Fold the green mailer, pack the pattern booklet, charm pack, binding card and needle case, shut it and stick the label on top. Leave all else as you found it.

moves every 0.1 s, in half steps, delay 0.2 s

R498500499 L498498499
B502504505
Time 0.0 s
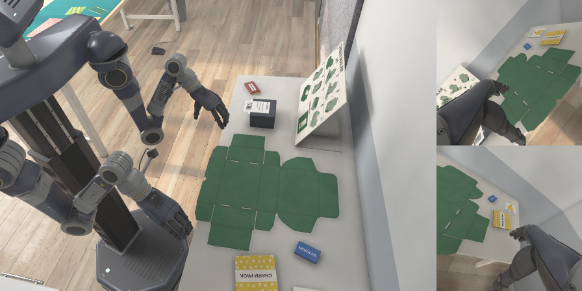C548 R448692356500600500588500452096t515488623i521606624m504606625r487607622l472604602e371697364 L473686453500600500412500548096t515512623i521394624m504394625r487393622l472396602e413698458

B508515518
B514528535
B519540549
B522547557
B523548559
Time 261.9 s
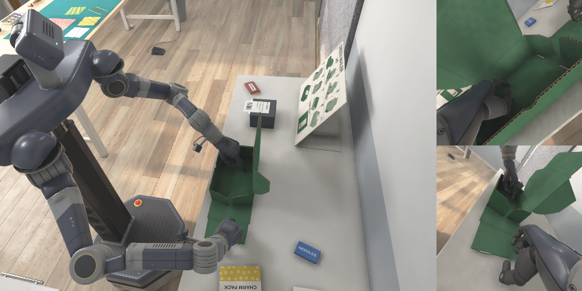C548 R485736360506599513544486588022t516521607i517572608m506543574r490540566l479539560e397688324 L490735439500600500406500533000t533422594i529390621m505460564r490462559l478463555e431702517

R498512506 L499520502
R500514506 L499524502
R500514506 L499524502
R500516506 L498530501
R502516507 L499536502i500501501e499502498
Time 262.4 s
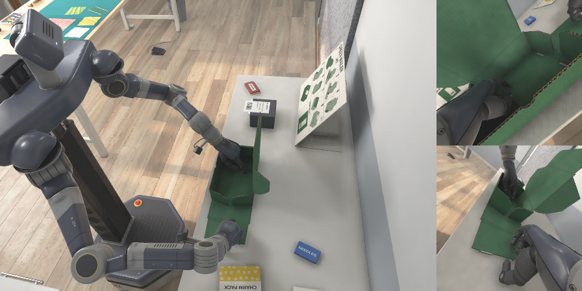C548 R485739361506599513544486588022t516521607i517572608m506543574r490540566l479539560e397689325 L490738439501600499406502534000t533422594i529390621m505460564r490462559l478463555e430704517

R506510510 L501536502
R507510514 L501534502
R506508516 Li500505502
R506508518502498501500 Li501506503
R504506516509498496500e496508501
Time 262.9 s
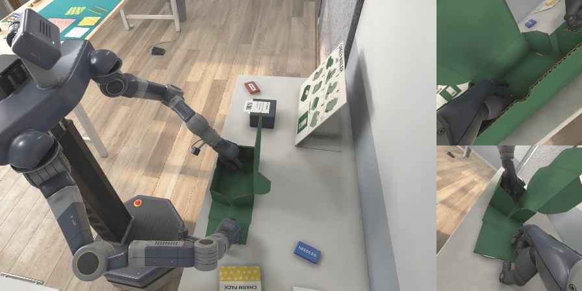C548 R486740364506599512545486588022t516521606i517572608m506543574r490540566l479539560e399690327 L490739439506600496406507534000t533422594i528386620m505460564r490462559l478463555e427705518

R503504513519500493500t501501500 Li501507503
R503502511521500491500t502502500
R505502514521498491500t502503500
R505500514521500491500t502504499 Li502509503
R503498513520500493500t502505499
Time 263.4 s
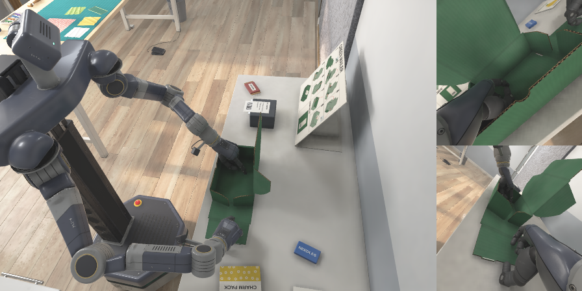C548 R486739364513596525543472586025t516518607i517572608m506543574r490540566l479539560e396694327 L490739438507600496406508533000t533422594i528387620m505460564r490462559l478463555e427706518

R503496513516498494500t502506498 Li502511504
R502494515512498495500
R504490516509500496500t502507498 Li502512504
R504486516509500498500t502508498
R504482516 Li502514505
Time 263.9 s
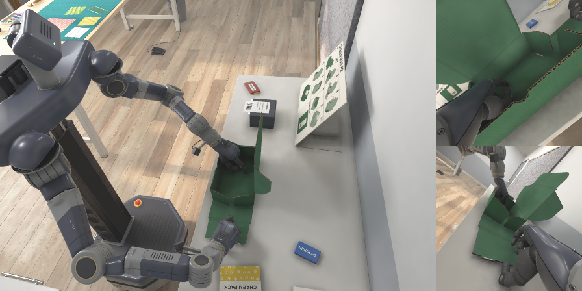C548 R486737365518592535541460582025t517518607i517572608m506543574r490540566l479539560e394697328 L491739439507600496406508533000t533422594i528386620m505460564r490462559l478463555e427706518

R504482518504500499500t502509498
R503480521t502509498 L494530500509502515500i502515505
R503478526500500500500 Li502516505
R506480533495498503500t502509498e508484494 Li502517505
R508486539490498506500 Li502517506
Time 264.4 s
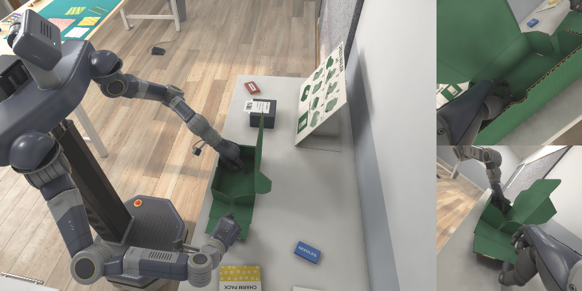C548 R487731366519591537541458581023t517520606i517572608m506543574r490540566l479539560e394696328 L491739439507600496406508532000t533422594i528386620m505460564r490462559l478463555e427706518

R509494544485500509500 L492530500i503518506
R510504546483500510500 Li503519506
R508512539488498507500t501506500 Li503518506
Rt501504502 Li503519506
Rt500502503
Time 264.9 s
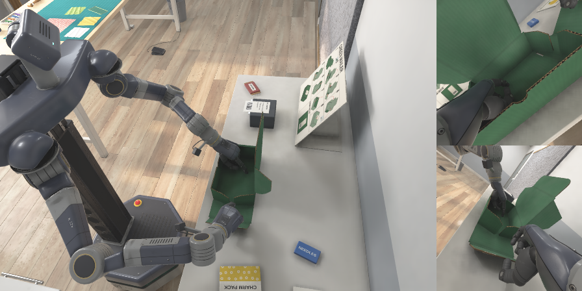C548 R488726372513596525543472586018t517525603i517572608m506543574r490540566l479539560e398689326 L491739439507600497406508532000t533422594i529386620m505460564r490462559l478463555e427706518

hold
Rt500499505 Li502520506
Ri500499500
Rt500502505i501495500 Li502521506
R505526514498500501500t500502504
R505526512497498503500i501495500 Li501522506
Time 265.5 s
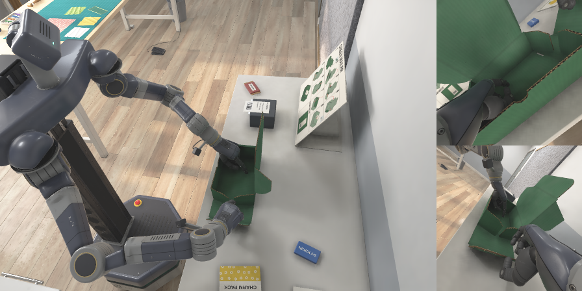C548 R488726372513596525543472586016t517526602i517572608m506543574r490540566l479539560e398689326 L491739439507600497405507532000t533422594i529386620m505460564r490462559l478463555e427706518

R506526510497498503500i500495500 Li501523505
R506526510497498503500i500495500
R506524510496498501500t499496505i500495500 Li501525505
R506524508496500501500t499495506i501495500
R504524507497500503500i500495500
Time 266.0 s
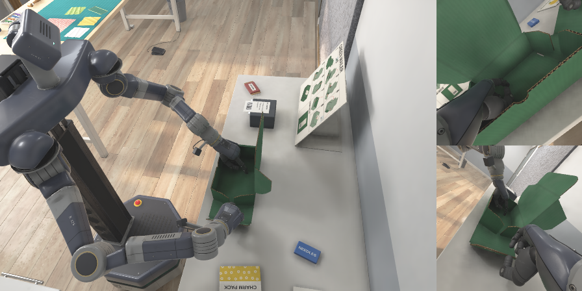C548 R488727371511597521543476587009t519529600i518563608m506543574r490540566l479539560e399688326 L491739439507600497405508532000t533422594i529387620m505460564r490462559l478463555e427706518

R504524507497498503500i500495500
R505522512495498503500t498497504i500495500 Li500525506
R505522512t498497504i501495500 Li500525506
R505522512497498503500i501495500 Li500526506
R505520512497498503500i500499499
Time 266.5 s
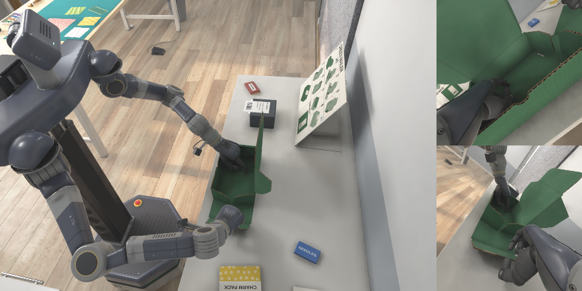C548 R488728369509598518543480588011t519524604i519556608m506543574r490540566l479539560e400687326 L491739439507600497405508532000t533422594i529388620m505460564r490462559l478463555e427706518

R507518514498500501500t498504501i500497498m500500499r500500499l500500499
R507516514498500501500m500500498r500500498l500500498 Li500527506
R505516514498498501500m500500497r500500497
R507516514l501501498
R506514516498500499500
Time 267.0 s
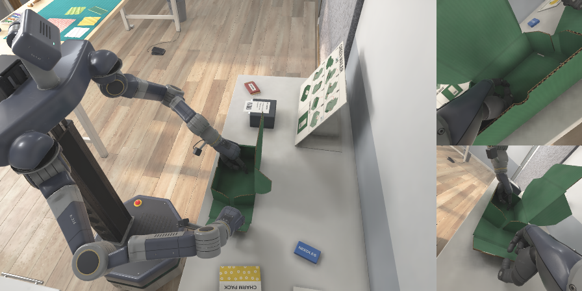C548 R487729368506599514543484589008t519524604i519552607m506543572r490540564l478539558e401685326 L491739439507600497405508532000t533422594i529388620m505460564r490462559l478463555e427706518

Li499528507
hold
Li499529507
hold
Li499528506
Li499529505
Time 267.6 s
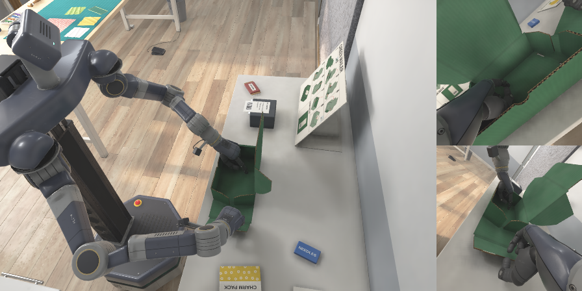C548 R487729368506599513543485589007t519525604i519551606m506543571r490540563l479540557e401685326 L491739439507600496406508532000t533422594i529390621m505460564r490462559l478463555e427706518

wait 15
Li499528504
hold
hold
R506514516
Li499529505
hold
Li499530505
hold
hold
Li499530506
Li499531506
R506512516502500499500
R505506522509500496500 Li499530506
R503500526514502493500
R503498528517502492500 Li499530505
R503498528516500494500t498503502i500498499m500500499e489518503
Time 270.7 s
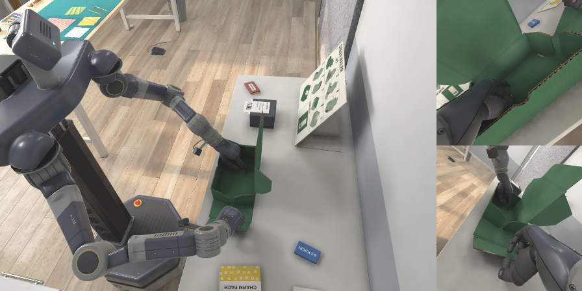C548 R488728369507598516543483589007t519525604i519551606m506543571r490540563l479540557e401686326 L492739439507600496406508532000t533422594i529390621m505460564r490462559l478463555e427705518

R503498526514500493500t499503502i500497499r500500499
R506500524512500493500t500503503i501497499l500500499
R505504526t500503503i501496499m500501499
R506508524502500499500t500503502i501495498r500501499
R505516520498500501500t500503502i501494497
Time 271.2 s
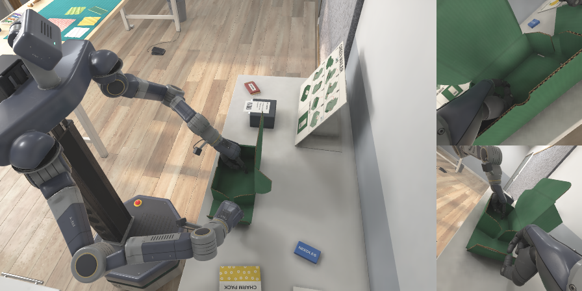C548 R488724374514595529542468585000t518531602i520549606m507543570r490540563l479540557e398690326 L492739439507600496406508532000t533422594i529390622m505460564r490462559l478463555e427706518

R503524513493500504500t500504502i501493496m500500499l500500499
R502524507493500504500i501491495r500500499
R502524501t500502502
R502524499496502501500t500502502i502489493m500500499
hold
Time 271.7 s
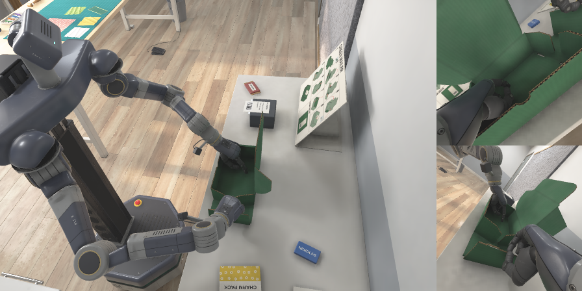C548 R489724379513595527542470586000t519538601i519550607m507544569r490541562l479540555e400689327 L492739439507600496406508532000t533422594i529390621m505460564r490462559l478463555e427705518

R501524498498500501500 Li498529504
Rt500502502i502487492m500500499r499501499l500501499
hold
Rt500503502i502486491m500500499r500500498 Li498529505
R502520501i502487491r500500499
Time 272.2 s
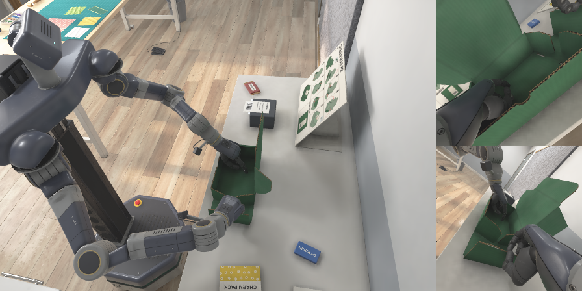C548 R489724378513596526542471586000t519539600i520550607m507544567r490542560l478541554e400689327 L492739439507600496406508532000t533422594i529390621m505460564r490462559l478463555e427706518

R502502499t500500504i501496496m500500501r500500501l501499501 Li498530505
R501486498t499490506i499512500m500500505r500500502l501498503
R500480494498502501500t498485505i498520500m500500506l500500503
R499480489496500501500t498485504i496522502m500500505r500500502l500500503e501480490 Li498530505
R495484486495500503500t499489502r500500502l500500502e501480490
R496490484495500503500t499496500r500500502l501499502e500484492
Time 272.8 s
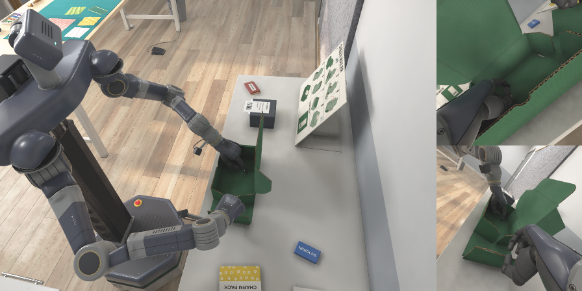C548 R489721377512596524543473586012t517527606i519564607m507544572r490541562l478540557e400686326 L492739439507600496406508532000t533422594i529391621m505460564r490462559l478463555e427706518

R496492482495500503500t500499499r500500502l500500501
R496494482495500503500l500500501
R497500481r500500501
R495508478498500501500r500499501 Li498529506
R495514478
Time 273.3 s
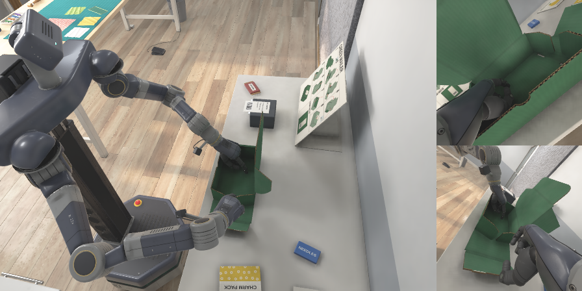C548 R488719372510598520543478587022t517521606i516573608m507544574r490541565l478539559e400683324 L492739439507600496406508532000t533422594i529391621m505460564r490462559l478463555e427706518

R496518476r500499501 Li498528506
R495520474
R495518478 Li498528505
R497510489 Li498527505
hold
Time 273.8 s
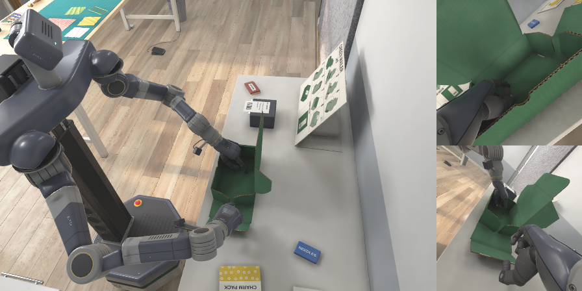C548 R486723365509598519544479587022t517521606i516573608m507544574r490540566l478539560e398685323 L492739439507600496406508532000t533422594i529391622m505460564r490462559l478463555e427706518

hold
R502500501
hold
R501506502
R505524505
R508540510500502500500 Li499526504
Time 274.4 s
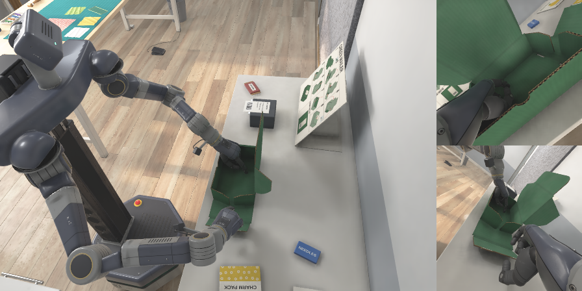C548 R486724365509598519544479588022t517521606i516573608m507544574r490540566l478539560e398686323 L492739439507600496406508532000t533422594i528391622m505460564r490462559l478463555e427706518

R507536519e506510510
R508524523
R511508522493498502500
R511496520488496505500
hold
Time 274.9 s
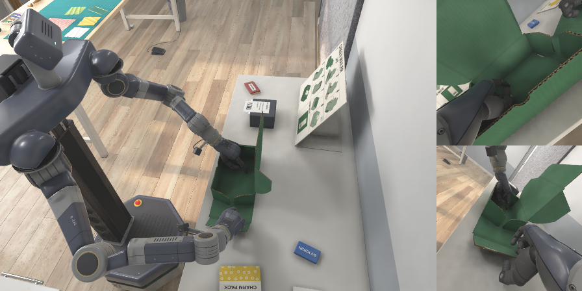C548 R488732369509598518544480587022t517521606i516573608m507544574r490540566l478539560e399688326 L492739439507600496406508532000t533422594i528390621m505460564r490462559l478463555e427706518

R501498504498500501500
hold
hold
Li499526505
hold
R502502501
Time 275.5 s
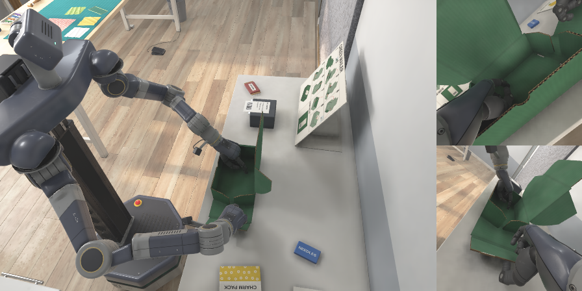C548 R489731370506599514543485589022t517521606i516573608m507544574r490540566l478539560e403685327 L492739439507600496406508532000t533422594i529390621m505460564r490462559l478463555e427706518

R504502501
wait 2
Rt500501500i500499500 Li499526506
Rt501505500i501495500
hold
Rt500504500i500495500
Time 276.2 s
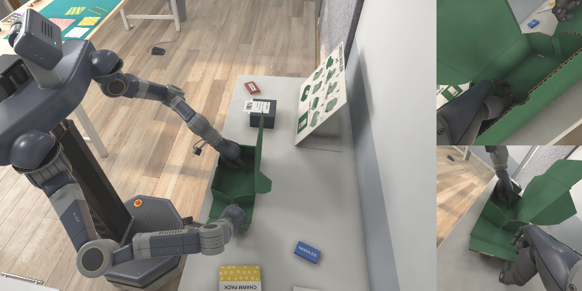C548 R490731370506599514543485589022t517521606i517572608m507544574r490540566l478539560e403685327 L492739439507600496406508532000t533422594i529390621m505460564r490462559l478463555e427706518

R499500502i500495500
Rt500502500i501495500
Rt500497500i501495500
R501498502i501495500
Ri500495500 Li500526505
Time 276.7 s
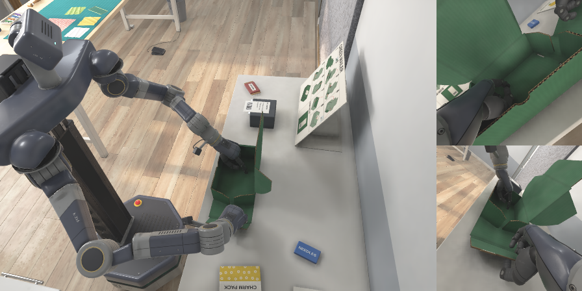C548 R490731371506599514543485589013t517526606i518564608m507544574r490540566l478539560e403685327 L491739439507600496406508532000t533422594i529390622m505460564r490462559l478463555e427706518

Ri500495500
Ri501495500
Ri501495500
Ri501495500
Rt500501500i500499500 Li499525504
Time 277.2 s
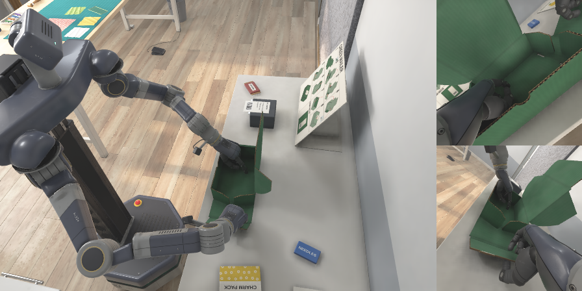C548 R490730371506599514543485589012t517523606i519556608m507544574r490540566l478539560e403685327 L492739439507600496406508532000t533422594i529390622m505460564r490462559l478463555e427706518

R501498502t500507498i500495496m500500499r500500499l501500499
R501498502498500501500t500503500i500498500m500500501r500500501l501500500
Rt500503499i500497499m499500500r500501500
Rt501509497i502492495m500500498r500501498l500500498
Rt502520492i504483488m500500497r500500497 Li499526505
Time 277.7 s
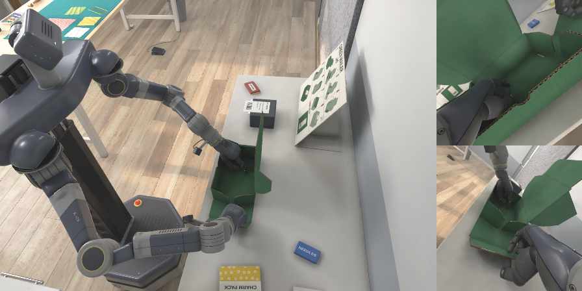C548 R490730371506599513543486589006t517527606i519551607m507544574r490540566l479539559e403685327 L492739439507600496406508532000t533422594i529390621m505460564r490462559l478463555e427706518

Rt502521491i504483487m500500497r500500497l500500497
Rt503520490i505481486m500500497r500500497l501500498
R501502498500500500500t503520488i505480484m500500497r500500497l501501498 Li498526505
Ri505479483m500500497r500500497l501501498
Rt503519487m500500497r500500497l500500498
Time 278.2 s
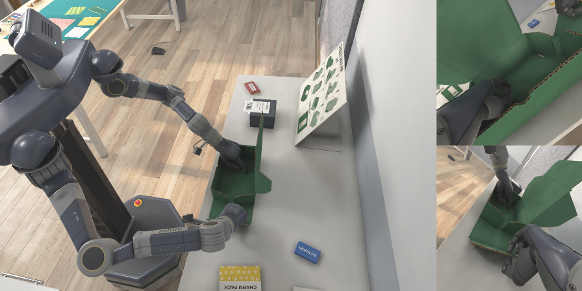C548 R490730372506599513543485589000t517533607i520550607m507544570r490541562l479539556e404685327 L492739439507600496406508532000t533422594i529390621m505460564r490462559l478463555e427706518

R501494502496500501500m500500497l500500498
R503478513493498504500m500500497r500501497l500500498 Li499526506
R505466520490498506500
R506462522488498505500i505478480m500501498l500501498
R507464527488498505500e527462507
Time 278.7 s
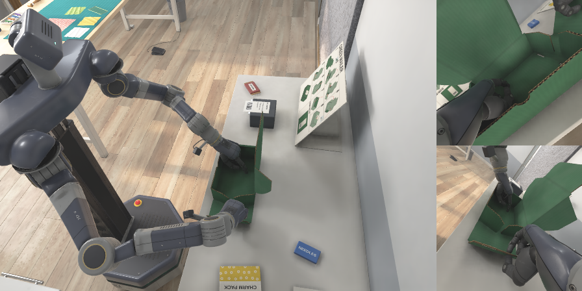C548 R490726374504599511542488590000t517535607i519550608m507544565r491541558l479540553e405683327 L492739439507600496406508532000t533422594i529390621m505460564r490462559l478463555e427706518

R508468531486498505500m500501498r499501499e530458510
R507468535486498505500
R509470537486498507500
R510470542486498507500
R510474546486498505500
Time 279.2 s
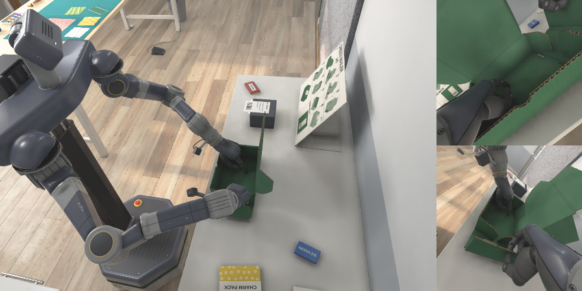C548 R492718383499600498539503592000t517535607i520549609m507545562r490542556l478541551e414672331 L492738439508600496406509532000t533422594i529390622m505460564r490462559l478463555e427706518

R511478551486498507500 Li499526505
R514482557486498507500
R515484560486498505500i506479478r500501499l500501500e540466550
R513488561488500505500t503518486i505479479e535468549
R515492562488500505500 Li501526505
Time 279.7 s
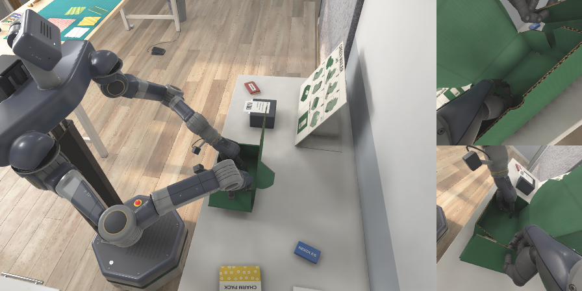C548 R494714392493598482537520591000t517534607i519550611m507545562r490542556l478541551e424664342 L491737439510599495406511532000t533422594i527390622m505460564r490462559l478463555e426706519

R514494564488500505500
R512494557495498503500i506478475 Li502526505
R507498529t503513493i506478476 Li502522503
Li500520503
R501502496500502500500
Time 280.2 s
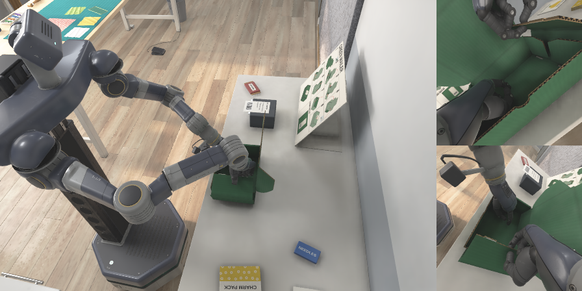C548 R496714403489596473535529589000t517539602i519550611m507545562r490543556l478542551e430660352 L491738439508600495406510532000t533422594i530396623m505460564r490462559l478463555e426706518

Li498518503
R502502499500500500500
Rt503512496i505478480 Li498517503
R501498496502498499500t501506499i502488491 Li498516503
R498496491505496497500t500500499i500499500 Li498515503
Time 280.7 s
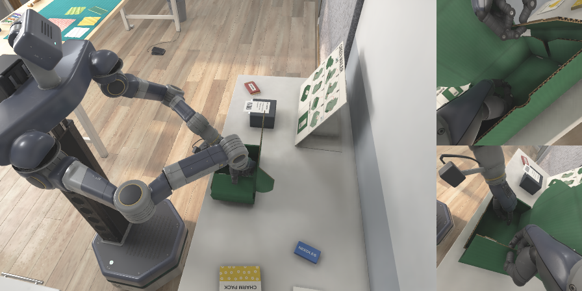C548 R496714403489596473535529589000t517538602i519550611m507545562r490543556l478542551e430660353 L491738439508600495406509532000t533422594i530396623m505460564r490462559l478463555e427706518

R497494489507494498500t500499499i500501500 Li499514503
R497492489509494498500t500497500i499502500 Li499513503
R497492489509494498500t500496500i499503500 Li499512503
R495494488507494498500t500490502i499513498m500499503r500498502l500499502
R495494486509494498500t499484504i498520498m500498504r500499504l500499503 Li500511502
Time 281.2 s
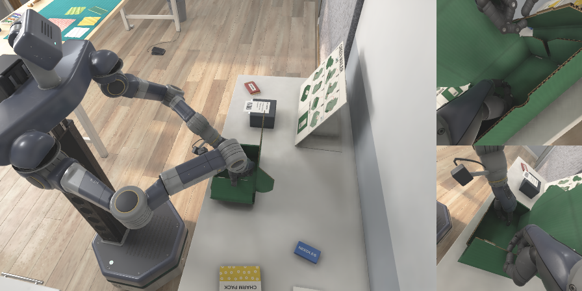C548 R495711400493597479531522592000t516535602i519553612m507545562r490543556l478542551e428661348 L491738439508600495406509533000t533422594i528395623m505460564r490462559l478463555e427706518

R496492484511494497500t499483505i498519497m500499508r500497505l501498505 Li500510502
R495484474516496496500t499490503m500499507r500499506l500499503 Li500509502
R494472459524498494500t501498500m500500506r500500504l501498504 Li500510503
R491474440531498492500t501502499i500501499m500500504r500501503e457522443 Li500510503
R490484423531500492500r500500502l501499503e448526440 Li500510503
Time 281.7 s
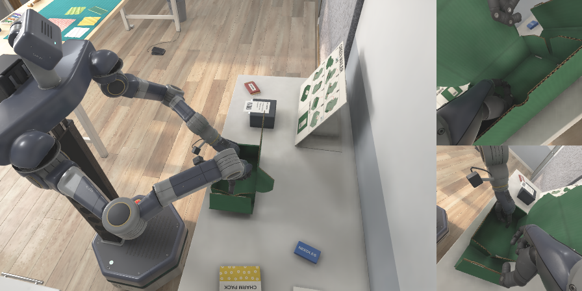C548 R493707395498600493528507596026t516517607i516575608m507543571r490540563l478540556e423665340 L491738439508600495406509533000t533422594i528394622m505460564r490462559l478463555e427706518

R487492410531500492500t500501500r500500502 Li500509503
R486498405531500492500
R485508407533500492500r500500501 Li500508503
R488518414531500494500 Li501507502
R493518440522500495500e478522490 Li501506502
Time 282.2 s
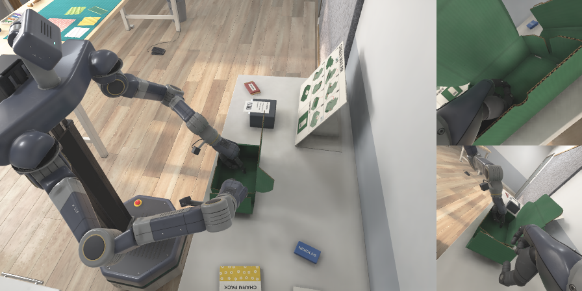C548 R489704372507597524527475593024t516519606i516575608m507543574r490541566l479539559e408675327 L490738439508600496406509533000t533422594i528393622m505460564r490462559l478463555e427706519

R498510477
R501504496502500501500 Li501505502
hold
Li502505502
Li502504502
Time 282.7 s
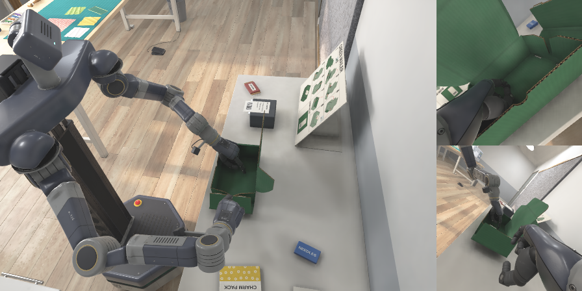C548 R488706364510594534526465590024t516519606i516575608m507543574r490540566l479539559e405679325 L490739439507600496406508533000t533422594i528392622m505460564r490462559l478463555e427706519

R504504499
R506506500 Li502505502
R506504500
Li501506501
R504502499
Li502504501
hold
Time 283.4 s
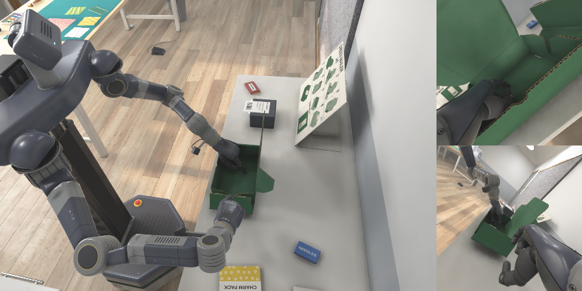C548 R488707364510594533526465590024t516519606i516575608m507543574r490540566l479539559e406678326 L490739439507600496406508533000t533422594i529391622m505460564r490462559l478463555e427706519

Rt501498504i500503505m499500504r500500501 Li502505502
Rt501492512i500512514m499501519r500496510l500500502
Rt502481516i502523516m498520540r498509538l501500524
Rt499473512i503524510m498550544r496541553l497521545
Rt501477505i505514503m499559530r497560543l491555542
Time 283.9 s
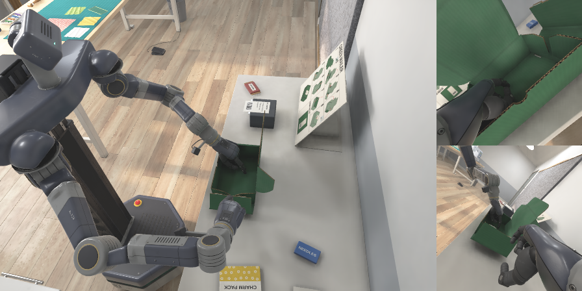C548 R489707364510594533526465590041t518511618i516589622m505545596r490537581l480537566e406678326 L490739439507600496406508533000t533422594i529390621m505460564r490462559l478463555e427706518

Rt498488501m500536512r498551518l492559520
Rt498496499i502503499m500519500r501531501l496543498
Rm500508499r501515498l501517494 Li501506503
Rm500506499l501507497
Ri500501500l500504498
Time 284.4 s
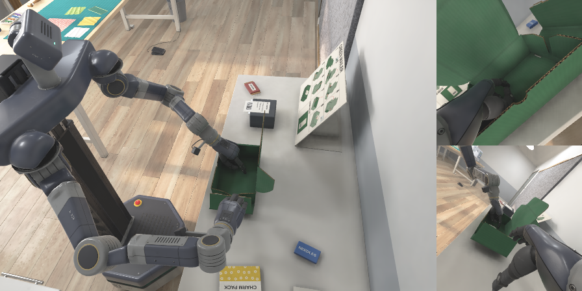C548 R489707364510594533526465590096t515488623i521605624m504604625r487604623l472601604e406678326 L490739439507600496406508533000t533422594i529390621m505460564r490462559l478463555e427706518

R502506501t500509501i500486502m500490500r500492499l500495503
R501512502502498501500t500517502i500483502m500488500r500488500l500491505 Li501505502
R499514504t500516501i500486501m500488500r500489500
R499514504504498499500t500513500i500490500m500488500r500488500l501490504
R499516504504498499500t500511500i500490500m500488500r500489500l500488502 Li501505502
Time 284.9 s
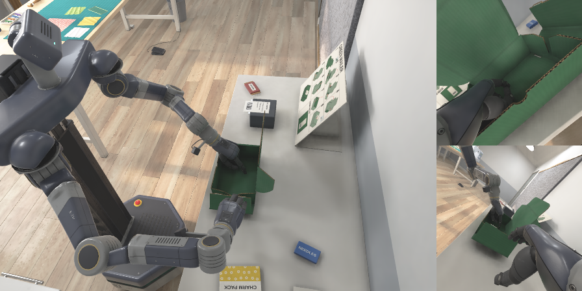C548 R488708365509593534526464590078t515500625i521591626m504596625r488597622l472596606e406679326 L490739439507600496406508533000t533422594i529389621m505460564r490462559l478463555e427706518

R499516504504498499500t500507500i500490500m500488500r500489500l500489501
R498516506t500506500i500496500m500495500r500495500l500497500
R499516504502498499500i500498500m500495500r500495500l500498500 Li501505501
R499514504504498499500t500508499i500495499m500498499r500496500
R498514506504498501500t500501500i500499500m500498500r500497500l500498500 Li501506502
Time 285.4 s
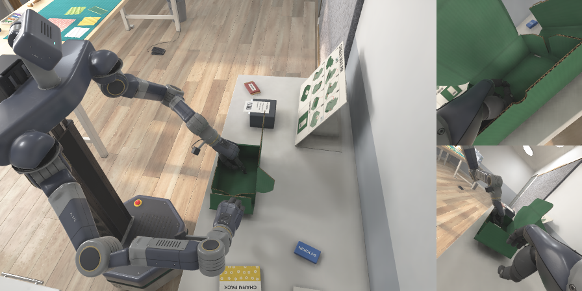C548 R487712366510592538523461589051t515515624i521579626m504581625r488583622l472583610e405683327 L490739439507600496406508533000t533422594i529389621m505460564r490462559l478463555e427706518

R498516506502498501500m500499500r500498500 Li501508502
R499516504502498499500i500502500 Li501508503
R499516504504498499500 Li501509503
R499516504
R498514506504498499500
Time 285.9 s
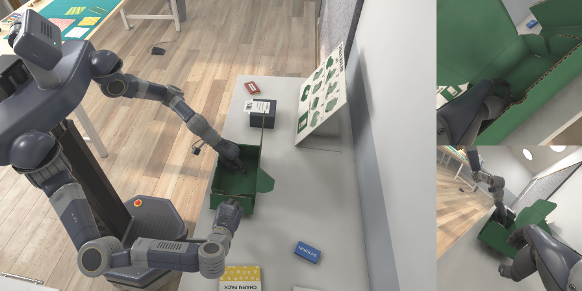C548 R486715368510591541521458588047t515516624i521578625m504578625r488579622l472581610e404686328 L490739439507600496406508533000t533422594i529389620m505460564r490462559l478463555e427706518

R498514506 Li501509503
R499514504502498501500
R497516503504498499500 Li500510504
R499512504
Li500510504
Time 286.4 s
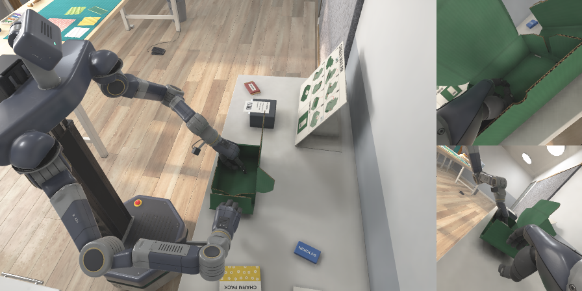C548 R485719369510589544520455587048t515516624i521578625m504578625r488579622l472581610e404688329 L490739439507600496406508533000t533422594i529389620m505460564r490462559l478463555e427706518

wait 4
R500502500 Li500510503
hold
Li500511504
hold
hold
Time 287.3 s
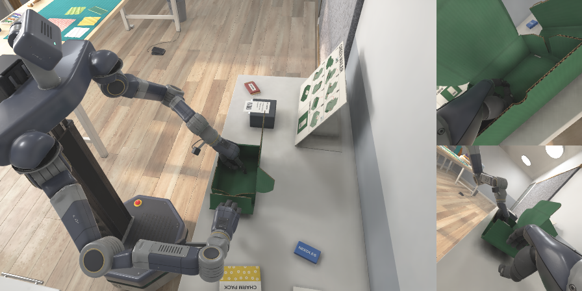C548 R485720370510589545519454587048t515516624i521578625m504578625r488579622l472581610e403689329 L490739439507600496406508533000t533422594i529390621m505460564r490462559l478463555e427706518

R506510516502500501500e503500503
R510518534504500499500
R510510542506500500500 Li501510503
R509496544509500498500
R509490544511500497500
R509492544513500497500
